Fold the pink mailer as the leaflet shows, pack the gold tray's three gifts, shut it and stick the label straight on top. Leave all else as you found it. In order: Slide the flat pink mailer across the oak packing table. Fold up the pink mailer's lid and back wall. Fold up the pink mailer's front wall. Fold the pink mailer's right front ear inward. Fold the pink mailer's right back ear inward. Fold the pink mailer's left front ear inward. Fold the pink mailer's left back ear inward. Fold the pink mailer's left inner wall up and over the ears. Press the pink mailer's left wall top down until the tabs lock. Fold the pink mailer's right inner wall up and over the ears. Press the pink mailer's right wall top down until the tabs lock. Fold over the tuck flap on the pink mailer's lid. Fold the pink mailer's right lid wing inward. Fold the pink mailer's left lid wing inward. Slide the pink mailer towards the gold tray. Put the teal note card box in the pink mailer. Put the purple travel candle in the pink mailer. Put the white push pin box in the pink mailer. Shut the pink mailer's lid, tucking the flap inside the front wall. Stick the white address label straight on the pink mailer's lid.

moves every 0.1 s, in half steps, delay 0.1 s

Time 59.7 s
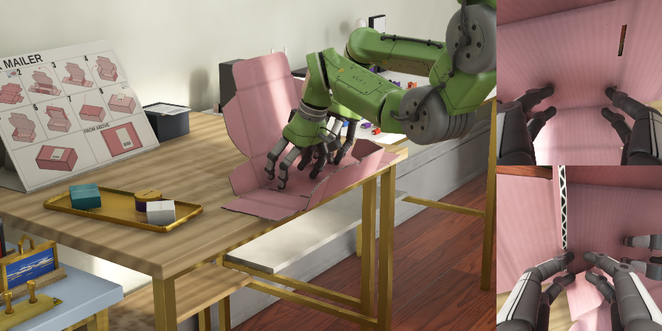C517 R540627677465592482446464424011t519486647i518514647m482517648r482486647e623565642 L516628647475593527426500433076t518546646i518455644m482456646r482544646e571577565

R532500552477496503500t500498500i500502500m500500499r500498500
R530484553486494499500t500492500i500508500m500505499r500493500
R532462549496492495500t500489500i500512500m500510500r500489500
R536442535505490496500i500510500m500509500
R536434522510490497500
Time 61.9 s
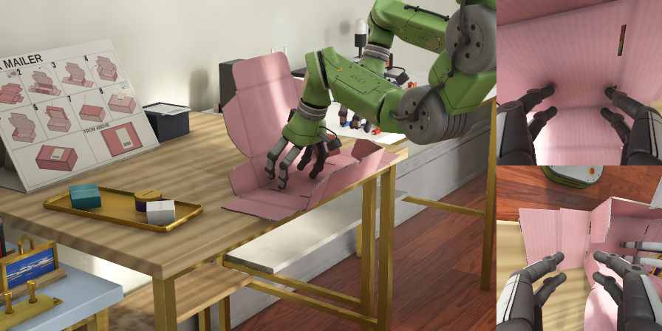C517 R553610683471594481453469417052t519466647i518533647m482533647r482467647e627560642 L516627647476593526426500433060t519539646i518463646m482464646r482536646e571577565

R488484435521496494500 L525424480t500463488i500550479m500548479r500452479
R487486433522496495500 L540410467502502499500t500471490i500536484m500535484r500464484
R472492430527496499500 L541422452499504486500t500509505i500485509m500485509r500515509
R458498429530498502500 L532442438497504471500t500509507i500484512m500488510r500511510
R457504447522498505500 L513474427495506455500t500506506i500487510m500491508r500509508
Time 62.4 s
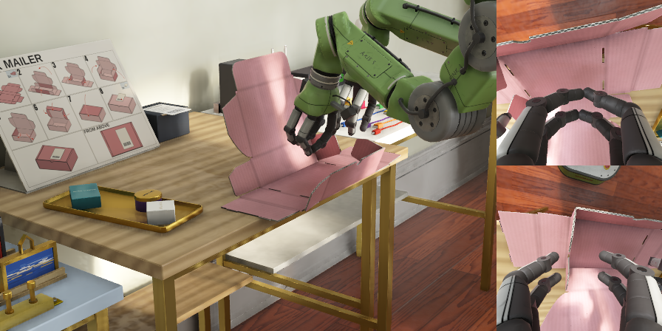C517 R548608668475597500455488411060t519462647i518538647m482538647r482462647e630561633 L524609639482595527425505435005t518515643i518494640m482490641r482509642e574574560

R465508469515500506500 L501500422494510445500t500498502m500499503r500501503
R469510481511500507500 L497510417496510441500t500504500i500490500m500492500r500508500
R469516484511500507500 L499510416499510442500t500495496i500510493m500511493r500489493
R461538496509500508500 L508512411505510442500t500496500i500502500m500503500r500498500
R455566511508500506500 L515514408513510446500i500503502
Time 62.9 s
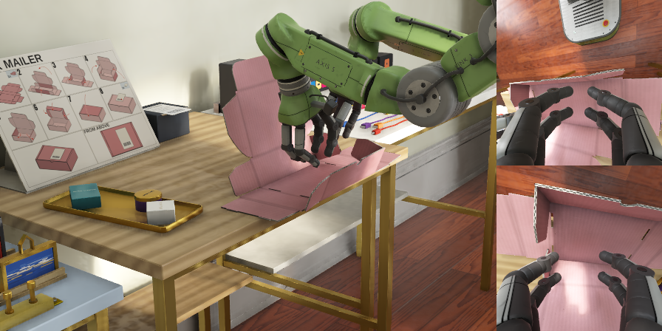C517 R538611661470594513455498411060t519462647i518538647m482538647r482462647e630564629 L526609618531592525430540440015t518517645i518487643m482486644r482513644e569567558

R461576522507500505500 L522516410523506453500
R471574524 L524514419528504462500m500499501
R485558517 L521508444521502475500
R496540508 L514504470513500487500
R503532503 L508502488
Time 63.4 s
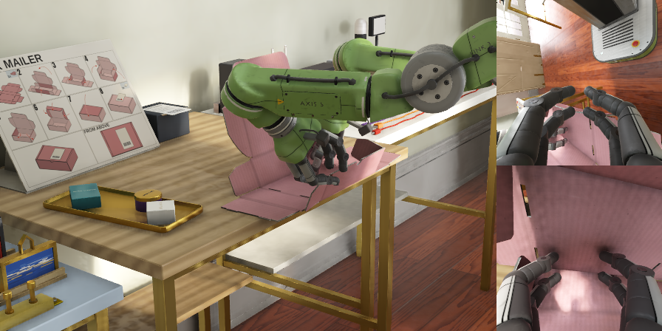C517 R529628666467593516456500410060t519462647i518538646m482538647r482462647e623568631 L532612599560570539447571454012t518514647i518486647m482486646r482514647e567560553

R505540503e500510500 Le494478502
R505542503499500498500e500516500
Re503516500
Ri500500502
hold
